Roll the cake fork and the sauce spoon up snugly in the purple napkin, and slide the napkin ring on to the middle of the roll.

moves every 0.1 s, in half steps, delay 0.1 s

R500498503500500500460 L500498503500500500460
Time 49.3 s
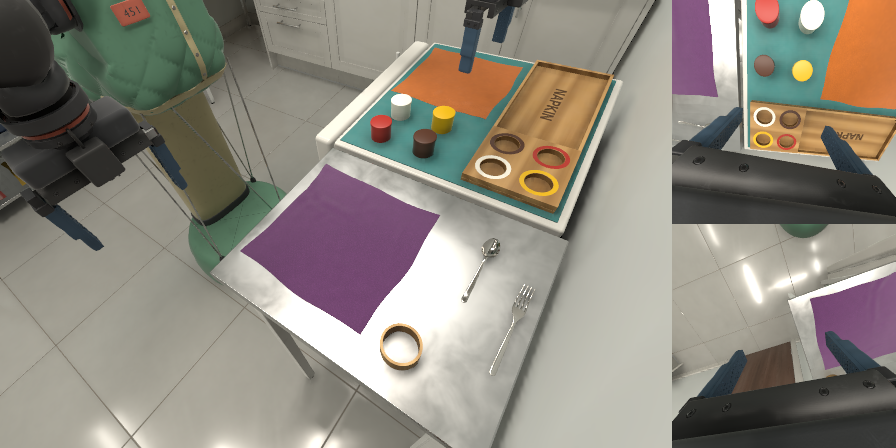C552 R429576318500600500567500574110e305538300 L557580399500600500567500574110e549549523

R524502498499510498460 L477500506497482503460
R565512490496524495460 L444506511492454506460
R596520487496536493460 L419510516491432511460
R608522485495540491460 L405514517490420516460
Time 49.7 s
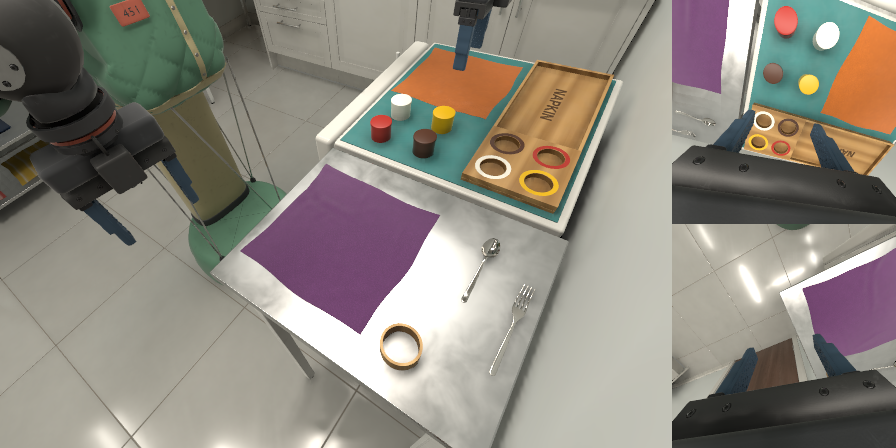C552 R439578316502600499576499565070e311538299 L549581400497600496548504588067e549550525

R611522483494542490460e601502493 L396514519490414519462
R610524481495544488478 L393512519492412522500e497522531
R610522481495544488500 L392512520494412524500e496518527
R610522481495542488500 L392512518496414527500e496520524
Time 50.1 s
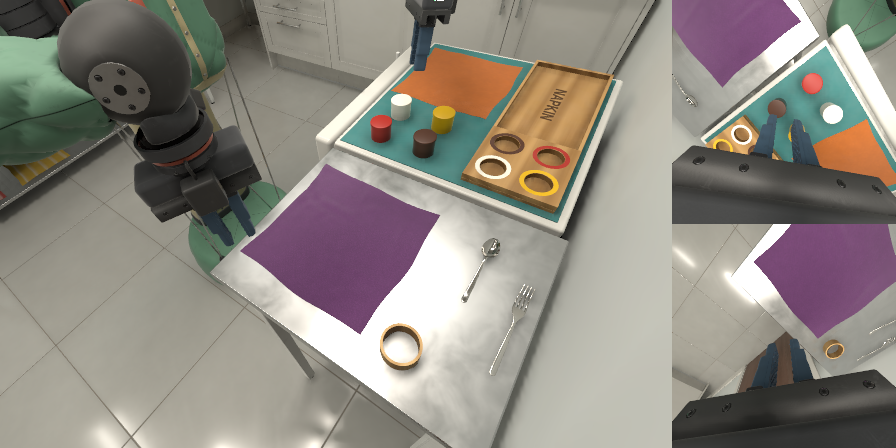C552 R463584311508600494592495538018e331539297 L527584404489598486485513598022e548555534

R614524480497542487500 L392516518499414530500
R614526480498544486500 L394524516500418531500
R618526479500546484500 L408532515500430528500
R615526479500544484500 L450546508499460517500
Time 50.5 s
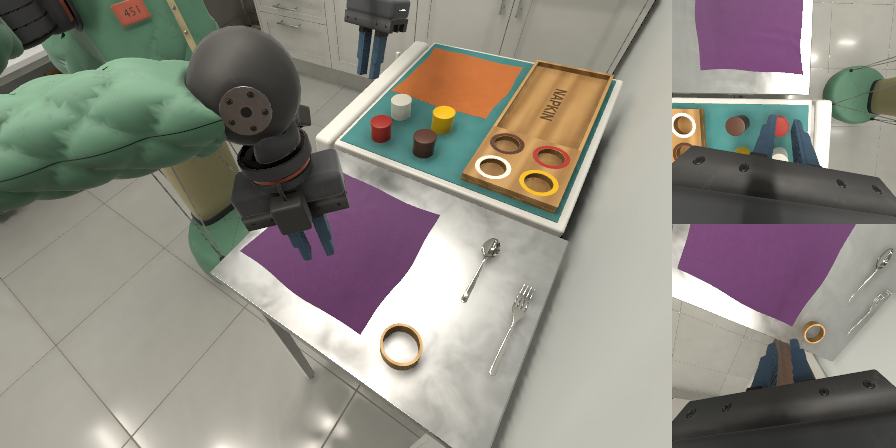C552 R488590307514598490599487507018e352541298 L505589407481595475428504570022e547559540

R617526480500544484500 L481546503
R617524480500544484500 L496526501501498502500
R617526478501544483500
R614524477501544483500
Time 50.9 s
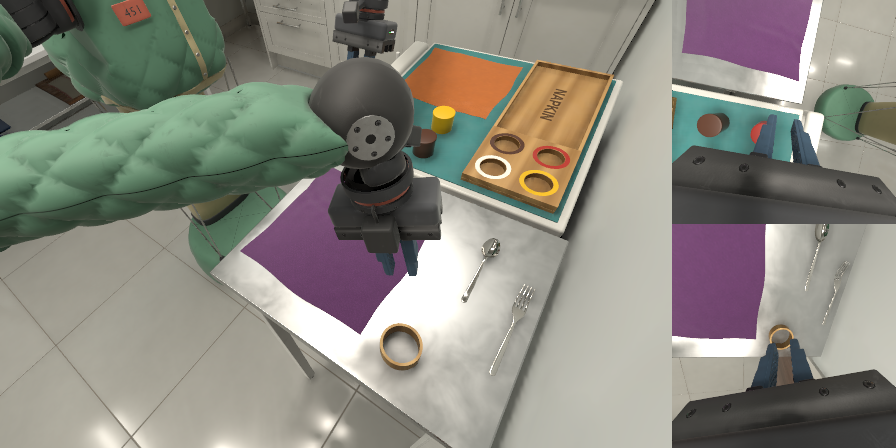C552 R514596302520597485594477474018e373545303 L501597408479594473420500560022e546564542

R610526478501542483500
R603534476501536483500 L496496501
R589548472501528486500
R569562471501518492500
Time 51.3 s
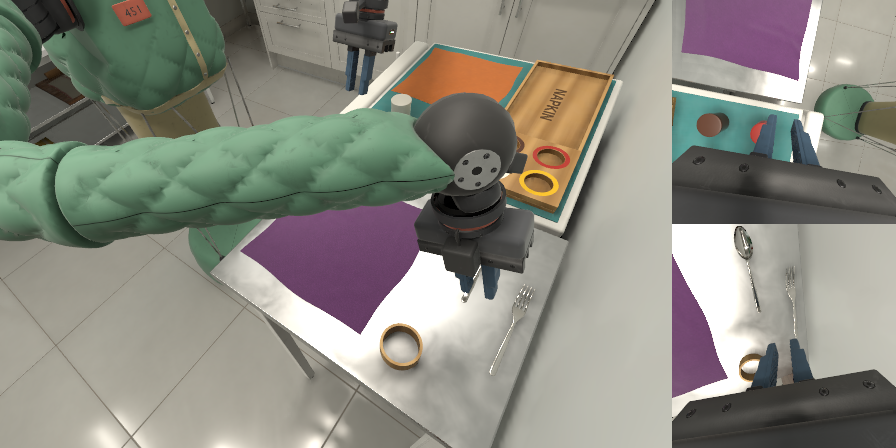C552 R538604297525595481579468448018e394550312 L501597408479594473420500561022e546564542

R551570470500508494500
R535562473
R522546479
R507518489
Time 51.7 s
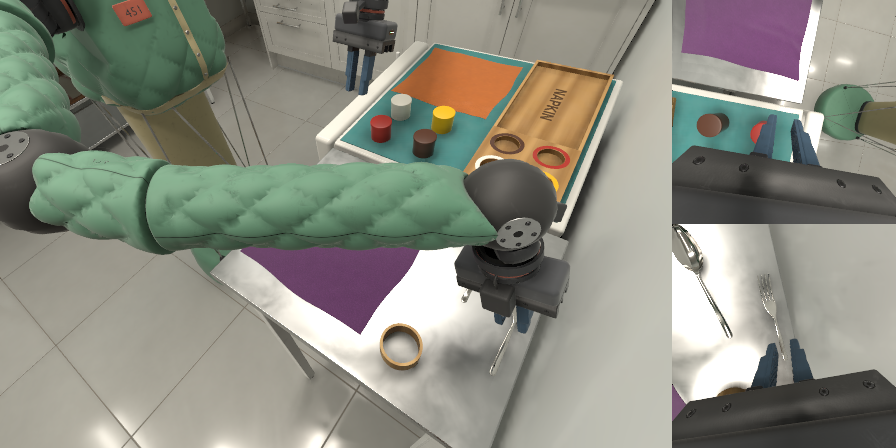C552 R549619291527594480575467443018e407558320 L501597408479594473420500561022e546564542

hold
hold
hold
hold
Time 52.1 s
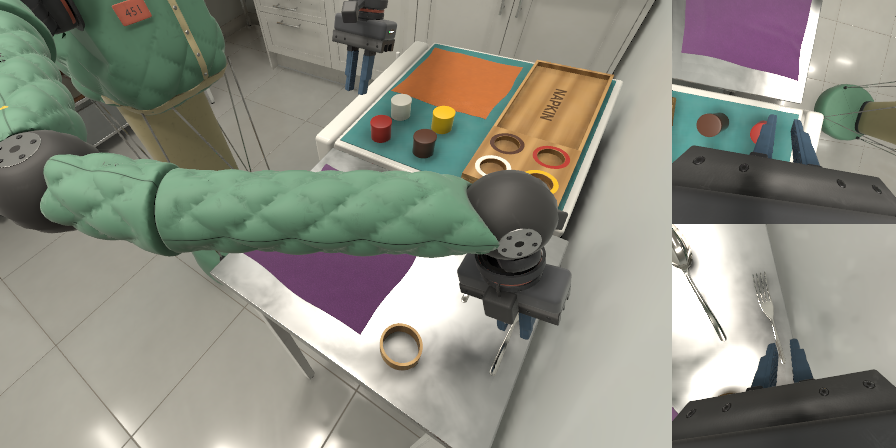C552 R549620290527594479575466444018e408559321 L501597408479594473420500561022e546564542

hold
R496496501 L496496498
hold
hold
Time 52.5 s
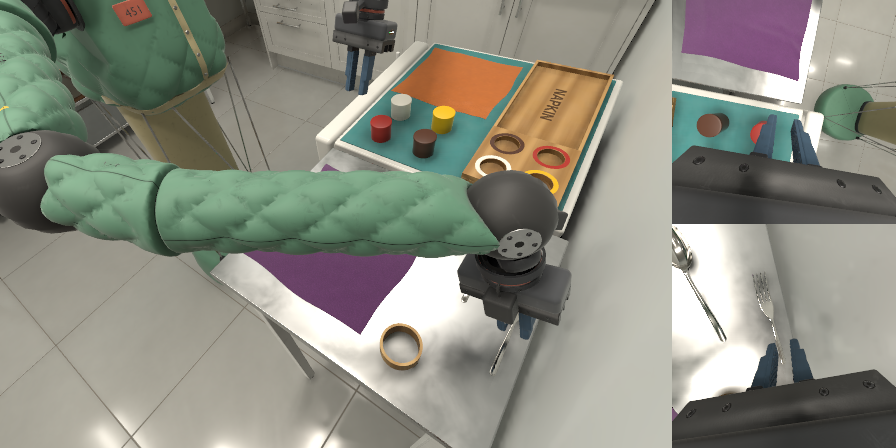C552 R549620290527594479575466444018e408559321 L501597408479594473420500561022e546564542

L496496501
hold
hold
R497516500
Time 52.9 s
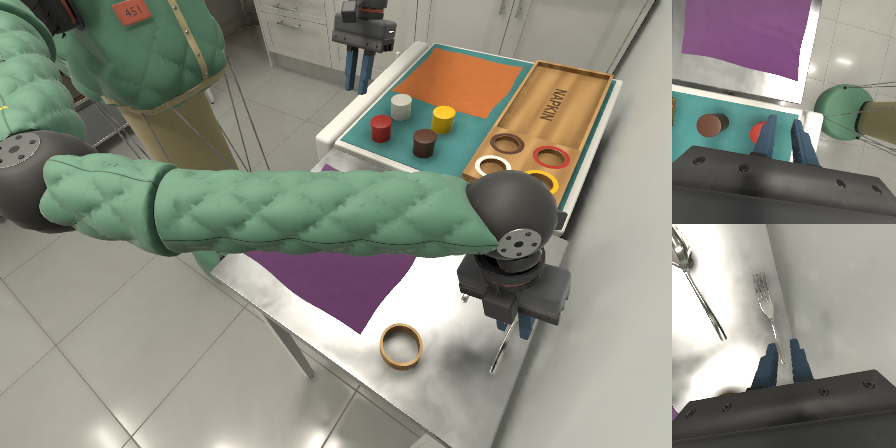C552 R549620290527594479575466444018e408559321 L501597408479594473421500561022e546564542

R497540500
R498550501
R497542500
R496524501
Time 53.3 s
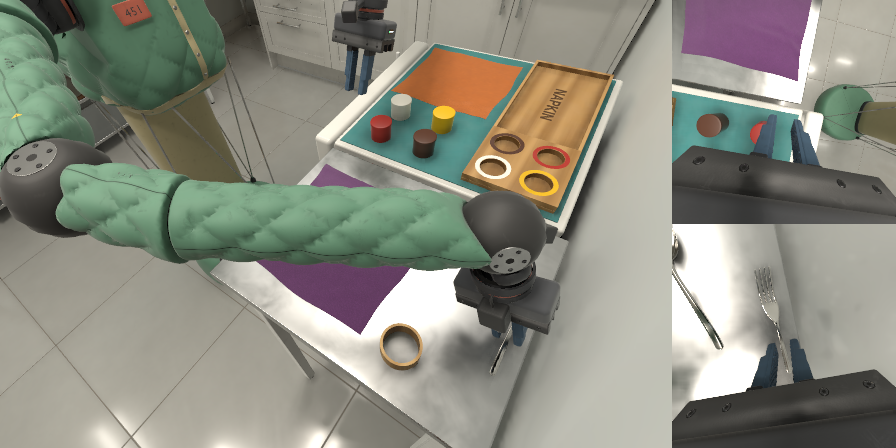C552 R550629290527594480575466444018e409563322 L501597408479594473420500561022e546564542

hold
hold
R497500503500500500497
hold
hold
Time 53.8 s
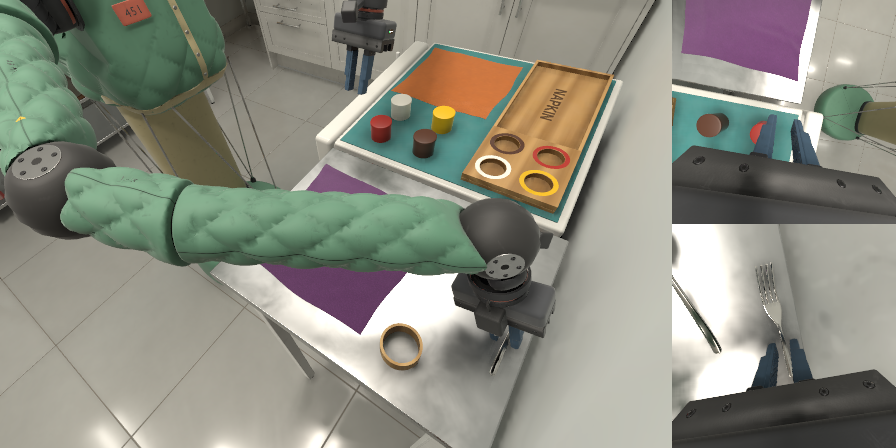C552 R550630290527594479575466444018e409565322 L501597408479594473420500561022e546564542

hold
R497500500500500500497
hold
R497498500500500500497
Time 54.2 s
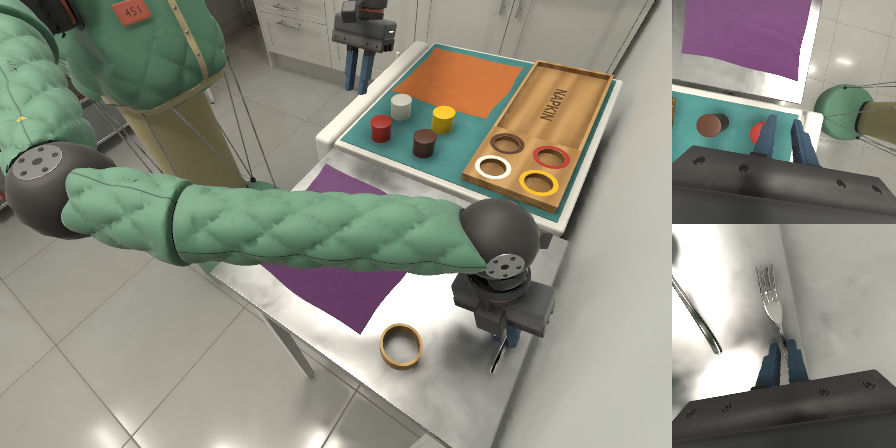C552 R550631290527594479575466444011e409565322 L501597408479594473421500561022e546564542

hold
R496498501500500500497
hold
R497506500500500500500
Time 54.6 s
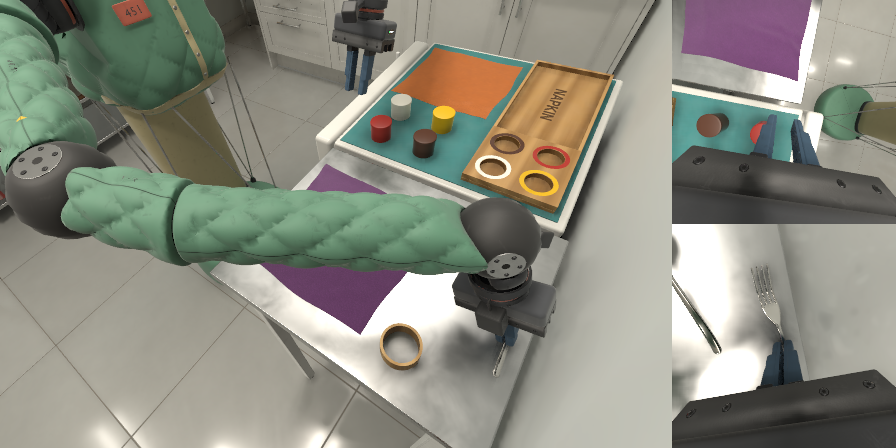C552 R550630290527594479575466444000e409564322 L501597408479594473420500561022e546564542

hold
hold
hold
hold
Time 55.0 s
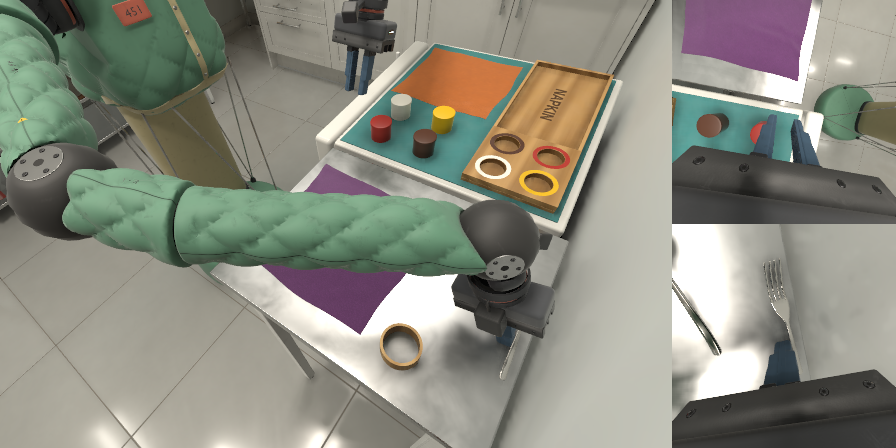C552 R550631290527594479575466444000e409565322 L501597408479594473420500561022e546564542

hold
R496494501
hold
hold
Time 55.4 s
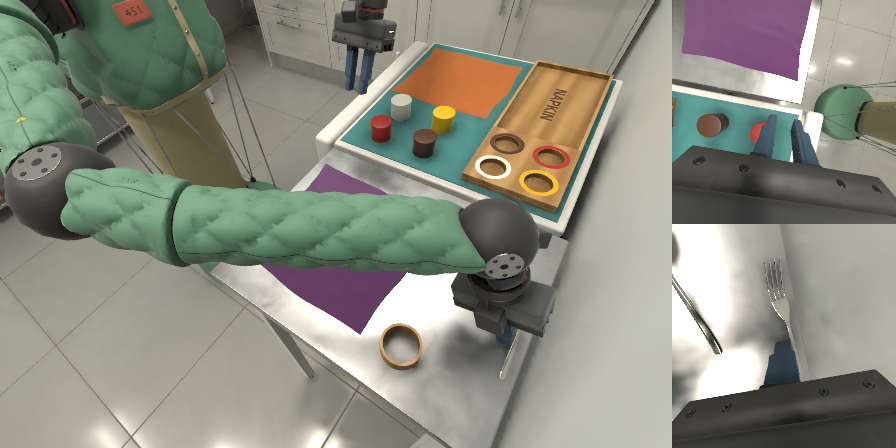C552 R549631290527594479575466444000e409565322 L501597408479594473420500561022e546564542

hold
R494488502499502498500
R492478506496502495500
R500470503494500490500
R511466501489500483500
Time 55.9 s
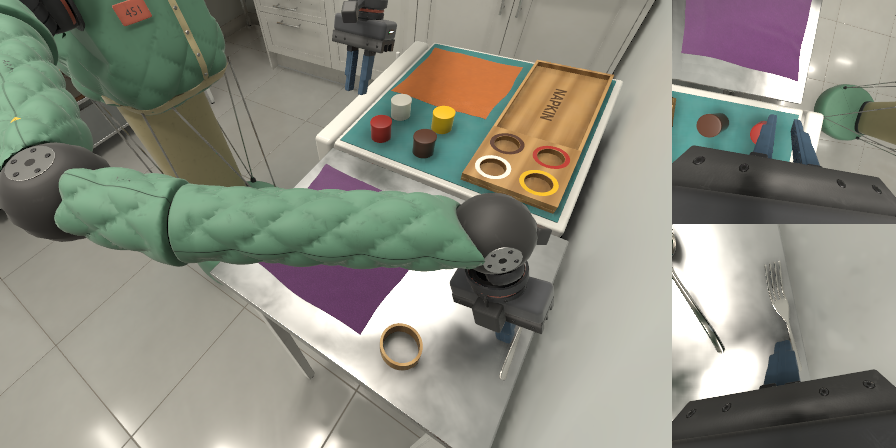C552 R549629291528593478574464443000e407564321 L501597408479594473421500561022e546564542

R526472497485500479500
R532484491485500479500
R532500491487500482500
R525512492490500488500
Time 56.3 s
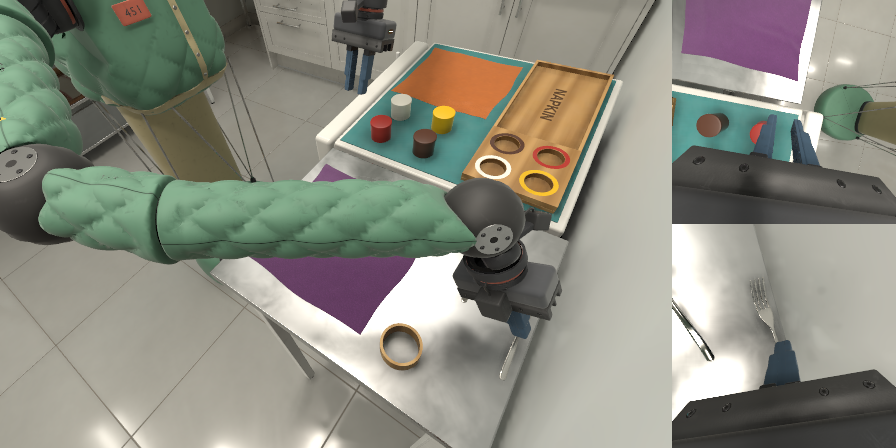C552 R554624290541586469568449448000e405563319 L501597408479594473420500561022e546564542

R513520494495500494500
R503522497
R499518498
R497508500
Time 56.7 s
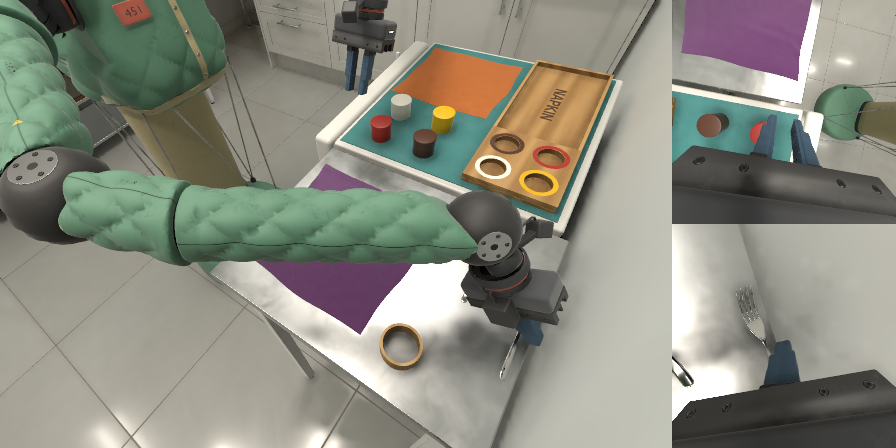C552 R558628289545582465565443450000e407566321 L501597408479594473421500561022e546564542

R493502504
R488498507
R482496513
R474496516
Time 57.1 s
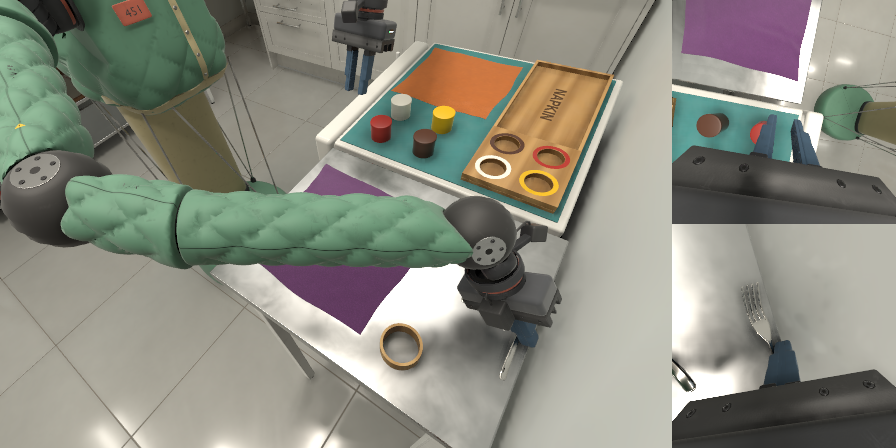C552 R557630289545582465565443450000e406567320 L501597408479594473421500561022e546564542

R471496519
R471496519
R474498519
R474498516
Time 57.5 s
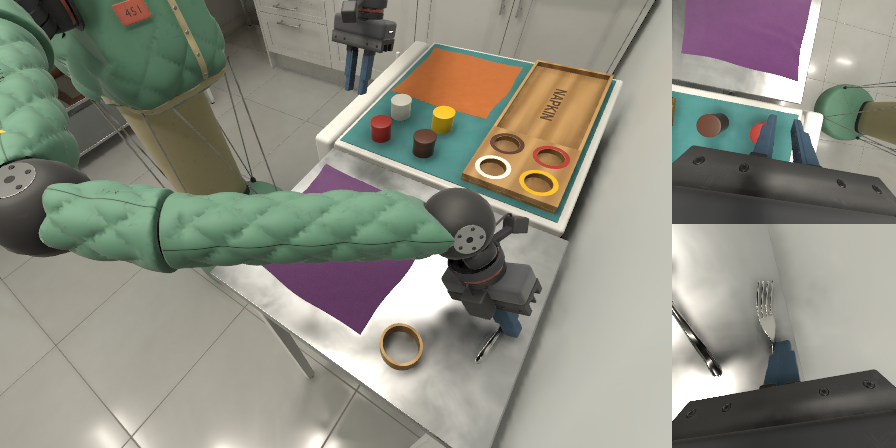C552 R552630293546582465565443450000e401566317 L500597408479594473420500561022e546564542

R482496513
R488494507
R494486502503500503500
R494476500506500508524
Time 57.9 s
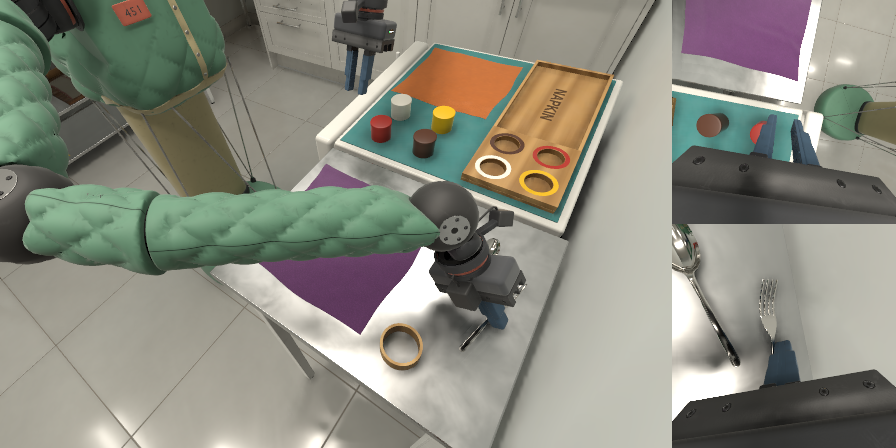C552 R549630296545582465565443450000e397566315 L501597408479594473420500561022e546564542

R492468496513500515500
R486466496518500524500
R480470498522500529500
R478478502523500530500
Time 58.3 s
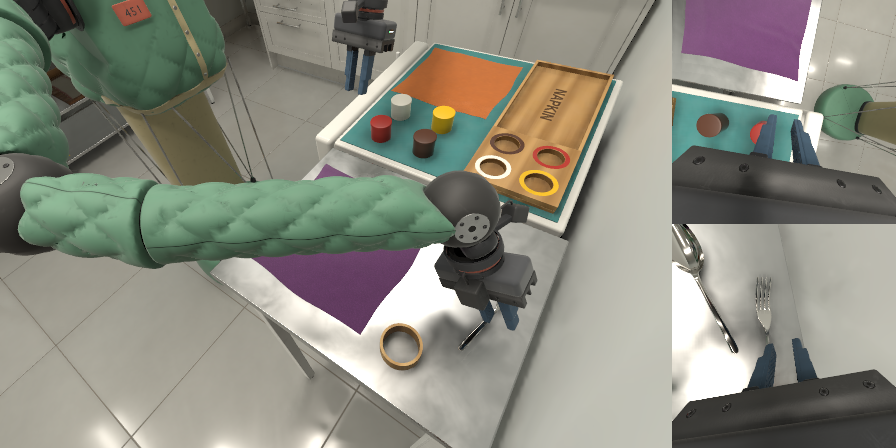C552 R547624295535589473571455446024e401562316 L501597408479594473420500561022e546564542

R480486501524500532500
R484492503524500532500
R486500502523500530500
R488500502520500527500
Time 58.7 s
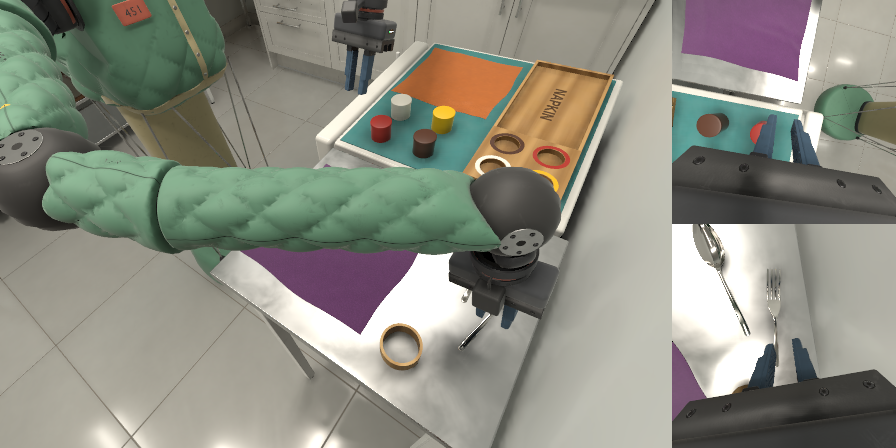C552 R544622295513599490578483440024e411559322 L501597408479594473420500561022e546564542

R493498504513500518500
hold
hold
R495496497
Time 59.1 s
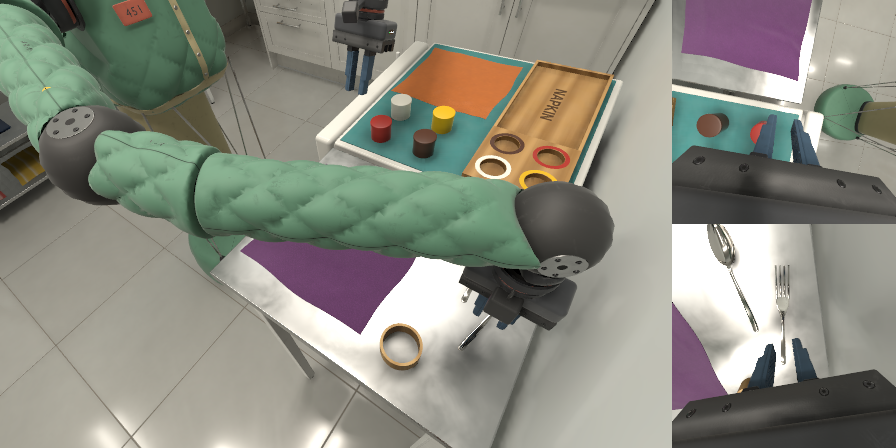C552 R543622296500600500580500439024e420559329 L501597408479594473421500561022e546564542

hold
R498500501500504500500
R498516504499522498500
R497532505499538498500
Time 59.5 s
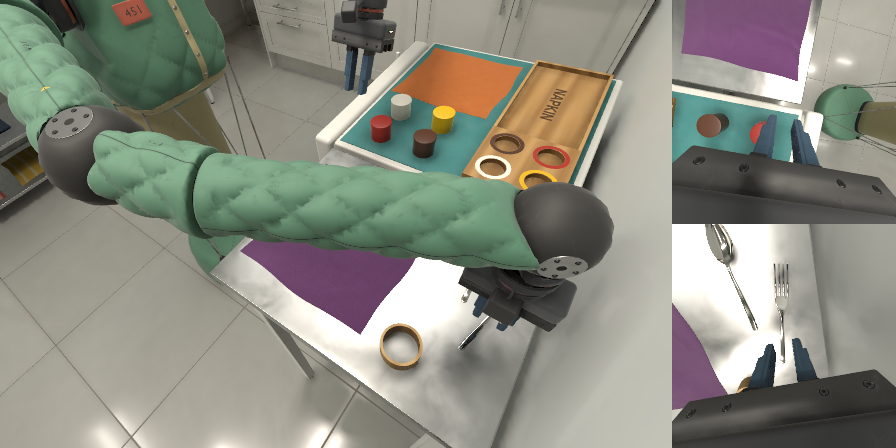C552 R543622295500600500579500438024e420559330 L501597408479594473420500561022e546564542

R495540504502532499500
R497540503502518499497
R497522503
R497504503500502500500
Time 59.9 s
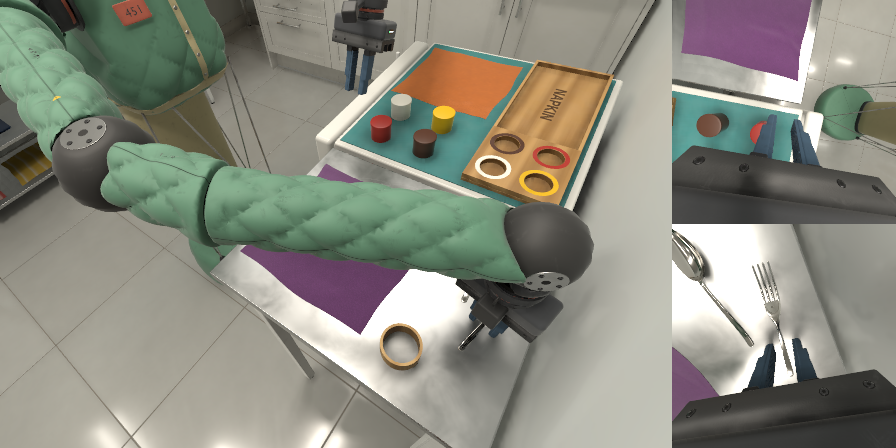C552 R543631296500600500564500423024e420563330 L501597408479594473420500561022e546564542

R496498501500500500497
hold
R496496501499500498497
hold
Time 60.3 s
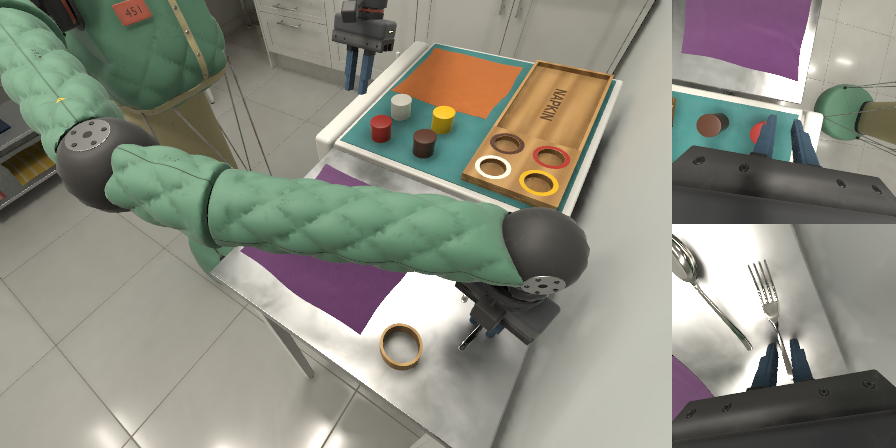C552 R543632296500600500563500423018e420564331 L501597408479594473420500561022e546564542

R496496501500500500497
hold
R497496503500500500497
hold
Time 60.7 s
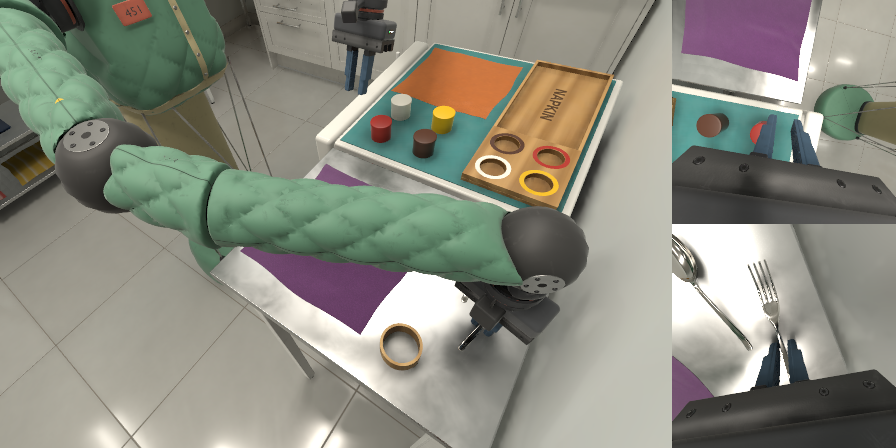C552 R543632296500600500563500422012e420564330 L501597408479594473420500561022e546564542

R496496501500500500497
hold
hold
hold
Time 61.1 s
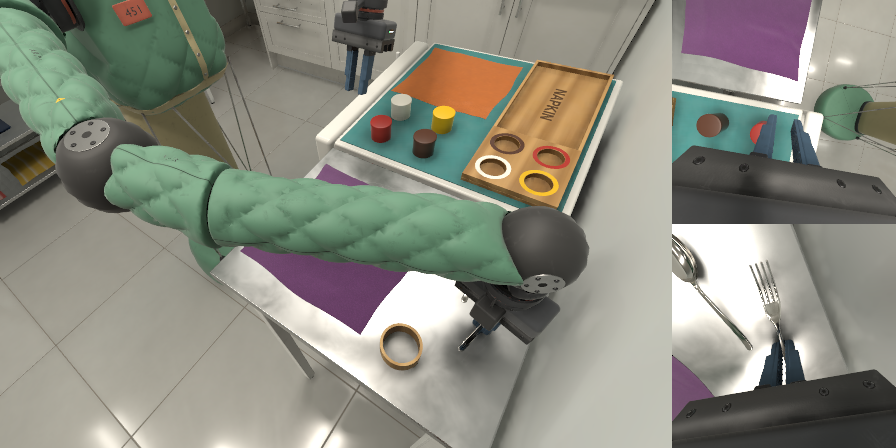C552 R543632296500600500563500422006e420564331 L501597408479594473420500561022e546564542

hold
R493470504
R486442509
R481424511500504500500
R474426516500510500500
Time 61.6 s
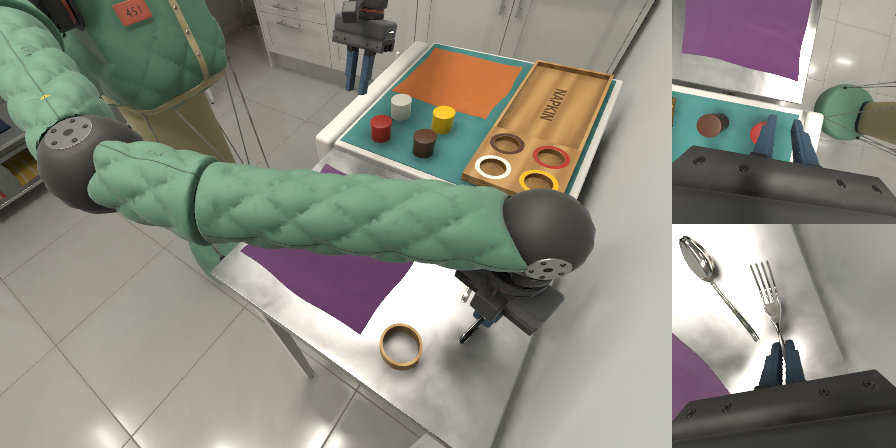C552 R542624297500600499563500422006e418561328 L501597408479594473421500561022e546564542

R462436532502534499500
R446452545502560499500
R440476550500576500500
R438490554501582502500
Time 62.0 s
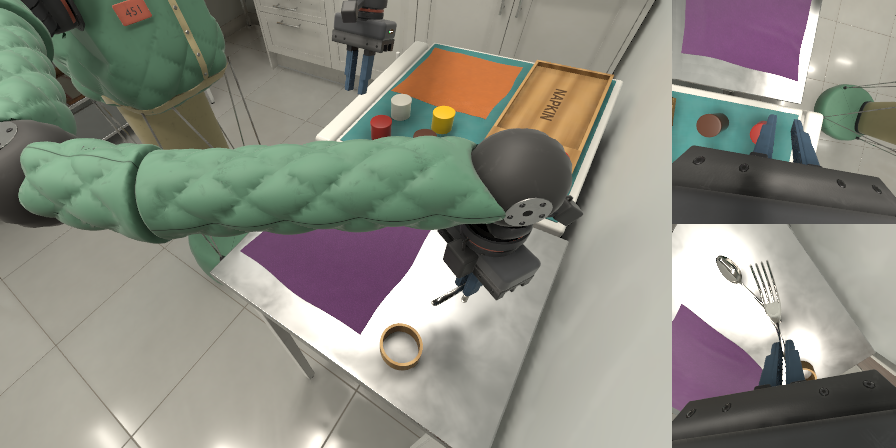C552 R533612305501600499535499406006e407555320 L500597408479594473420500561022e546564542

R438498557501586502500e459508477
R438500557500588500500 Le501502492
R435500557500588500500
R434496558503588500500
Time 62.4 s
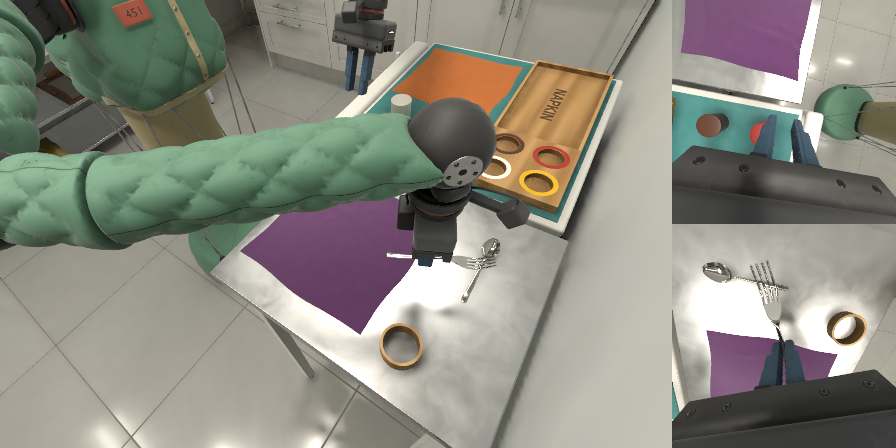C552 R520612317500600498472499404006e394555312 L501597408479594473420500561022e546564542

R434500558503590500500
R435500560503590500500
R434500561501592502500
R435498560501592502500
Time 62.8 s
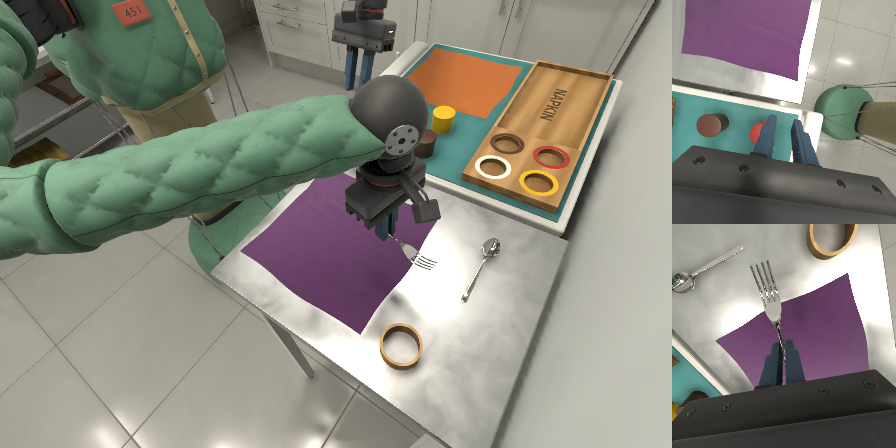C552 R506612330500600500418500443006e383557307 L501597408479594473420500561022e546563542

R435498560500592500500
R432498559500592500500
R432498562501592502500
R435500560503590500500
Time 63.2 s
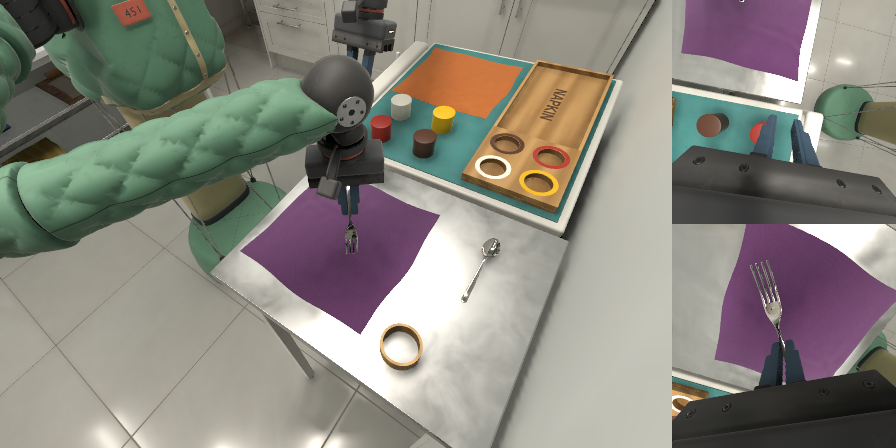C552 R493611343500600499400500508006e373559304 L501597408479594473420500561022e546563542

R444518552503578500500
R454544539501562502500
R471564524501538502500
R489570509500514500500
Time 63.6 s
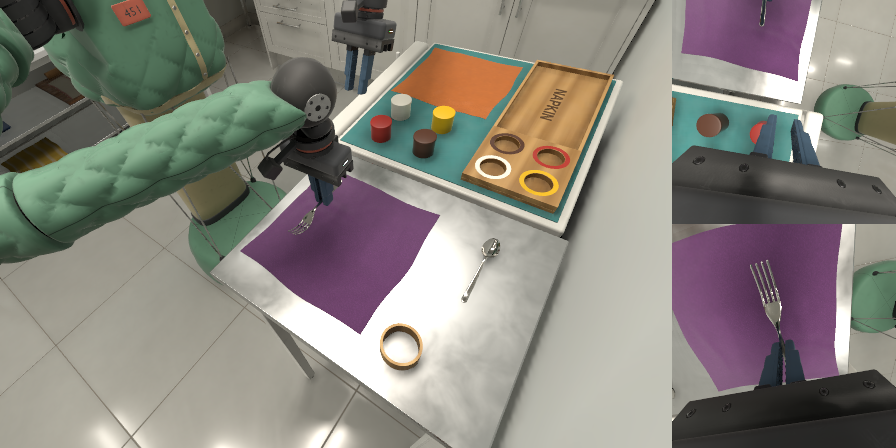C552 R482618353500600500418500558006e367564302 L500597408479594473420500561022e546563542

R494564502e505530506
R497546500500500500508
R497524500
hold
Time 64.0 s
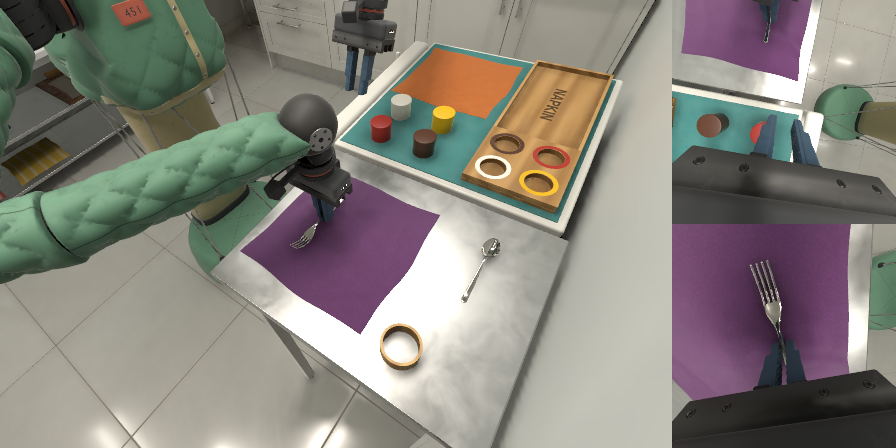C552 R481631354499600500420499560014e366570303 L501597408479594473421500561022e546563542

hold
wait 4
R500498500
R500500500
hold
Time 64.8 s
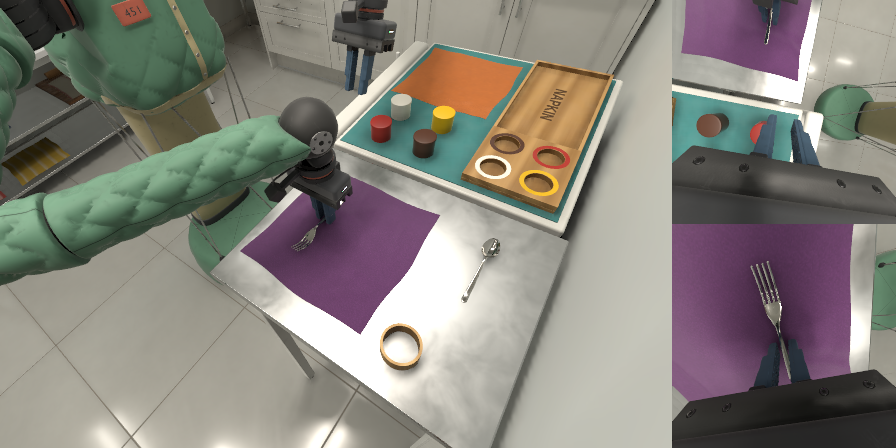C552 R482631354499600500420500560014e366571303 L501597408479594473420500561022e546563542

hold
R497492500
R497470500
R499446498500500500510
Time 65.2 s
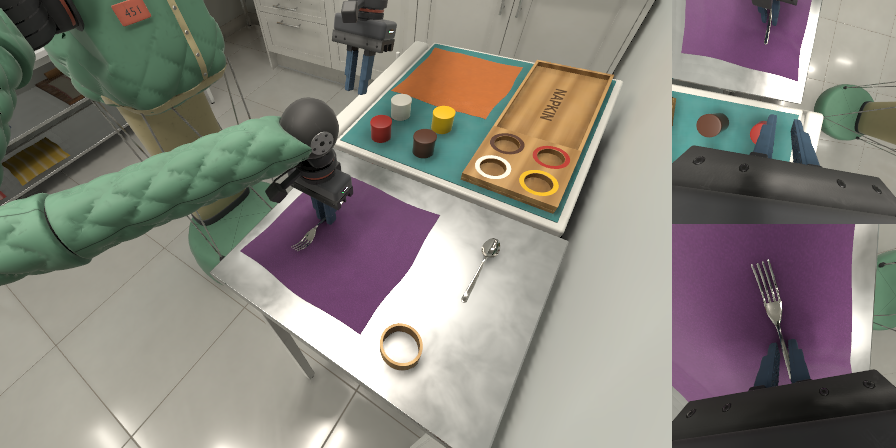C552 R482631354499600500420500560014e366571303 L501597408479594473420500561022e546563542

R506428495
R521430488
R552454469
R579486454
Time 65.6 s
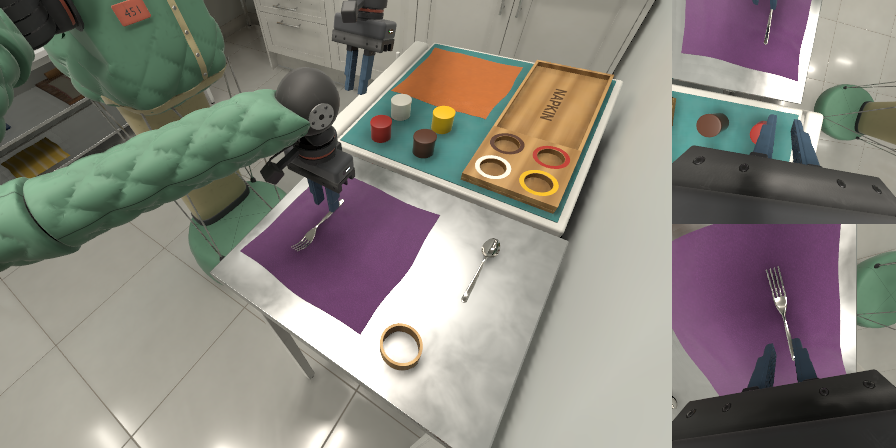C552 R484618352500600500420500560024e368565303 L500597408479594473420500561022e546563542

R594500444e577498527
R597506442e577498529
R597506442499502498500e585502536
R597508442e586504540
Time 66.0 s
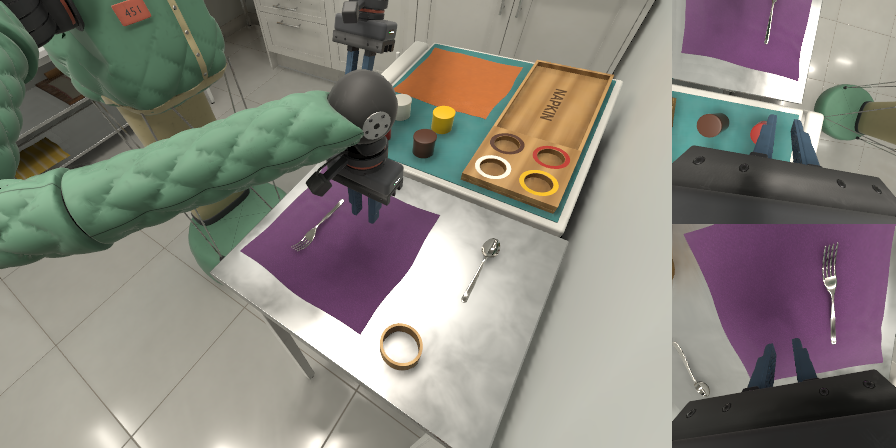C552 R504617341499600501420499560024e382563307 L501597408479594473420500561022e546563542

R596506443
R594508444
R597508442
R593508446
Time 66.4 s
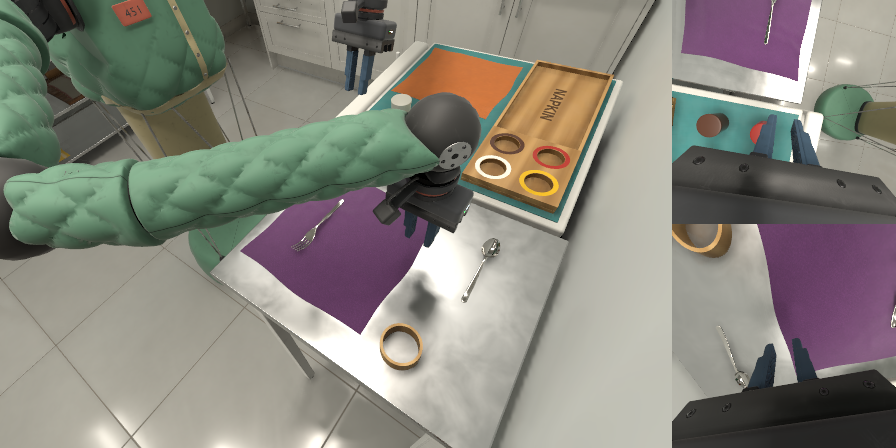C552 R526619328499600501421498561024e399562316 L501597408479594473420500561022e546563542

R584506451
R565504459
R536500475
hold
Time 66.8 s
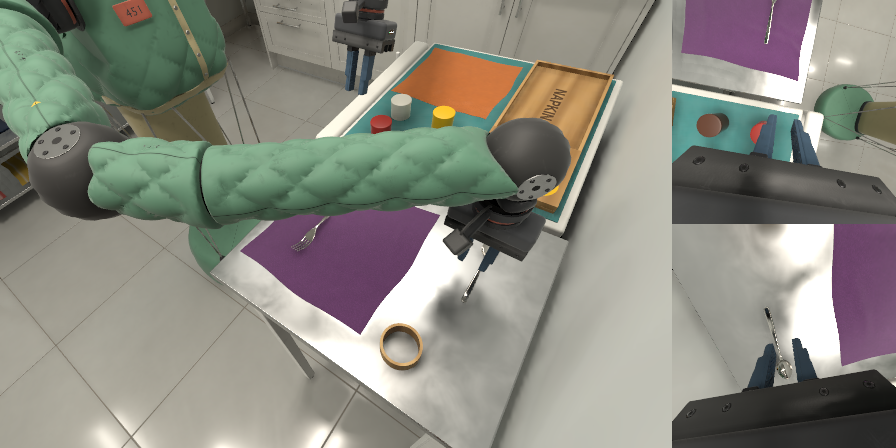C552 R544621318498600501421498561024e417561328 L501597408479594473421500561022e547563542

hold
hold
R500522500500500497500
R503544500
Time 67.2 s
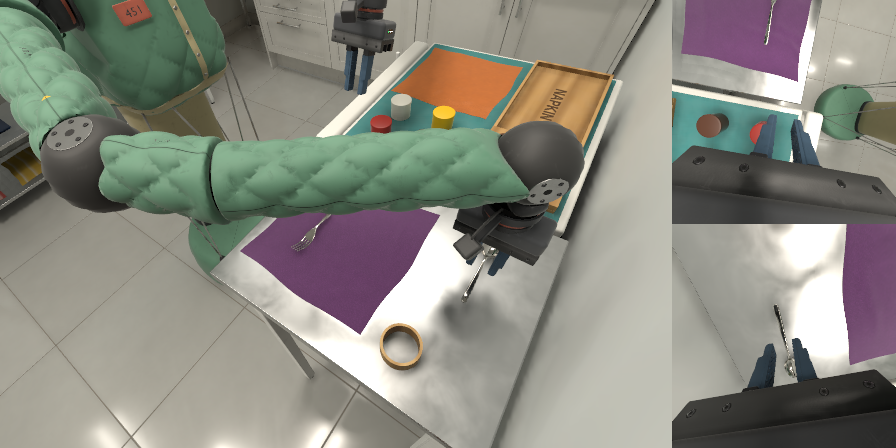C552 R545621317499600500421499561024e419561329 L500597408480594473421500561022e547563542

R500548500
R497536500499500498500
R496520501
hold
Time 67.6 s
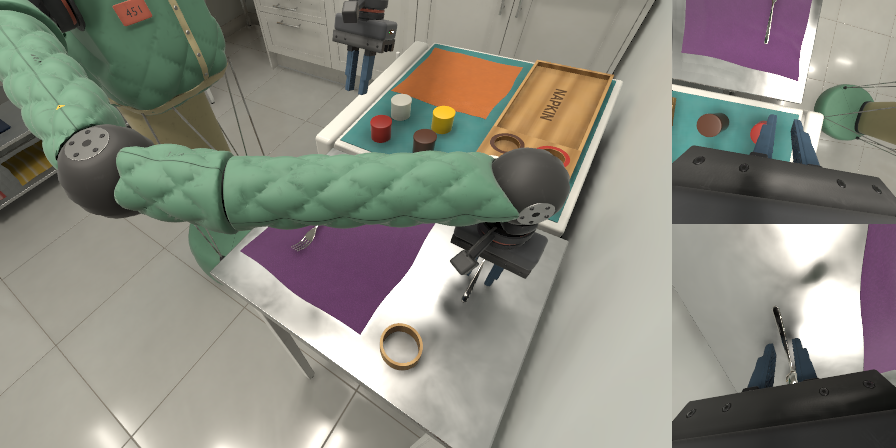C552 R546631316500600500421500561024e419566330 L501597408479594473420500561022e546563542

hold
R497498500500500500497
hold
R497496500500500500497
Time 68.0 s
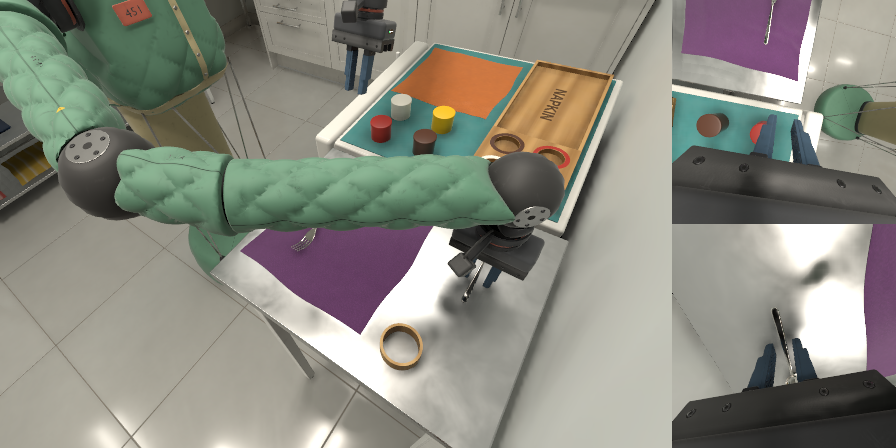C552 R546632316500600500421500561021e419567330 L501597408479594473420500561022e547563542

hold
R497496500500500500497
hold
R497496503500500497497
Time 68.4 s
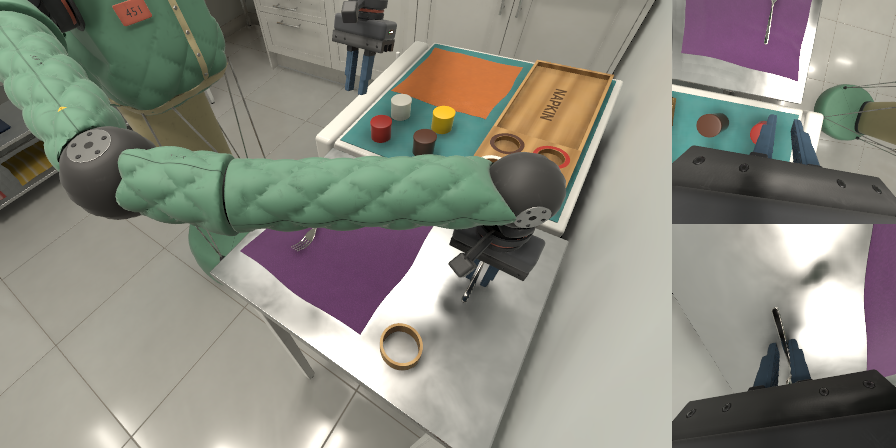C552 R546632316500600500421500561015e419566330 L501597408479594473420500561022e547563542

hold
R497498500500500500497
R497498500
R497496500500500500497
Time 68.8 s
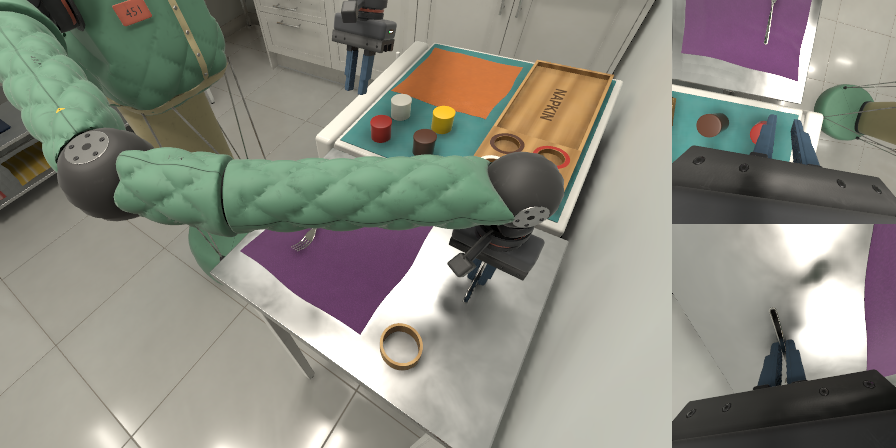C552 R546632316501600500421501561008e419567330 L501597408479594473420500561022e547563542

hold
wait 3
R496496501
hold
R496496501
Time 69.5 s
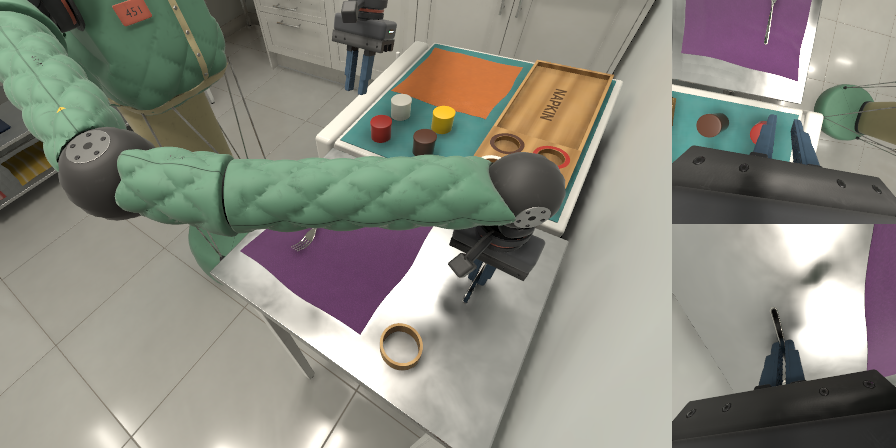C552 R546632316501600500421501561006e419567330 L501597408479594473421500561022e547563542

hold
hold
R496468501
R496438501500498500500
R493418504500492500500
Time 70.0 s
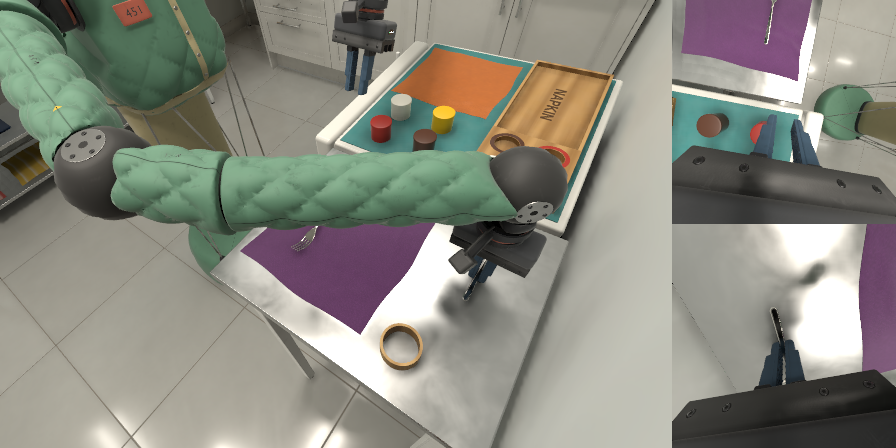C552 R546628317501600500421501561006e418566329 L501597408479594473420500561022e547563542

R484420509500482500500
R464436520500454500500
R443462532500426500500
R433482535500412500500
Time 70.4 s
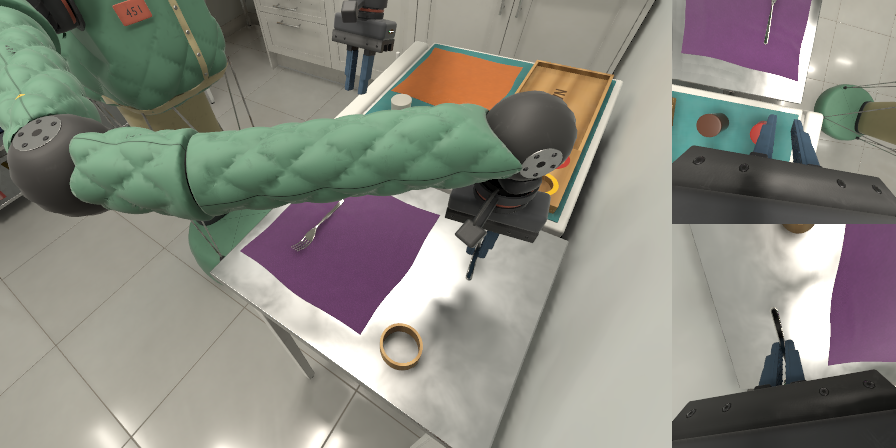C552 R541613320501600500408501539006e414558325 L501597408479594473421500561022e547563542

R430492538501406502500
R431496539501406502500
R430496541503404500500
R427496540503404500500
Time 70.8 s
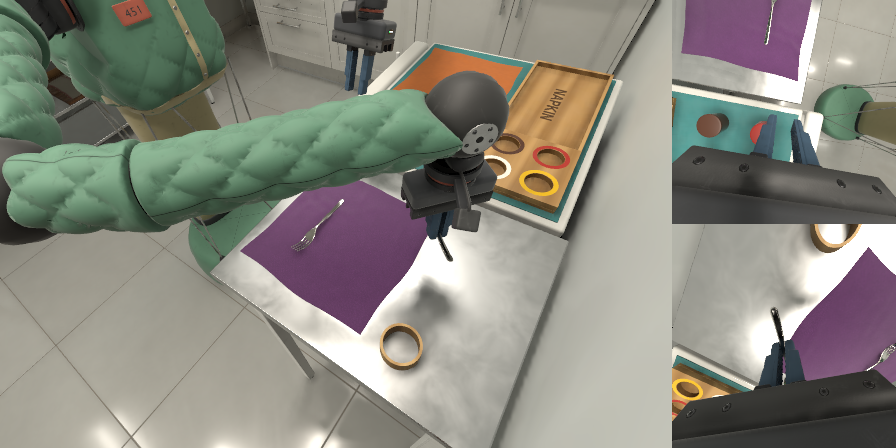C552 R526612328501600500405500470006e401557316 L501597408479594473420500561022e546563542

R428496539500406500500
R430496541500404500500
R431496539501406502500
R430496538501406502500
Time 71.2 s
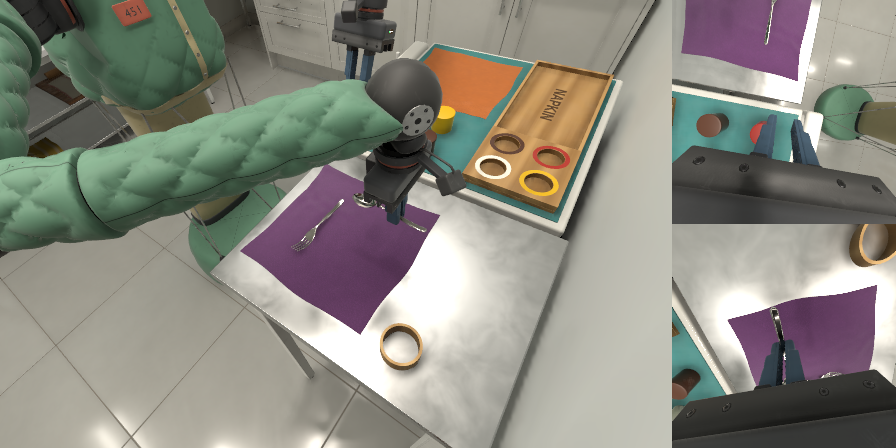C552 R511611337500600500448500415006e388557309 L500597408479594473420500561022e546563542

R430496538501404502500
R430496541501404502500
R430496541500406500500e466496487
R430496538500408500500
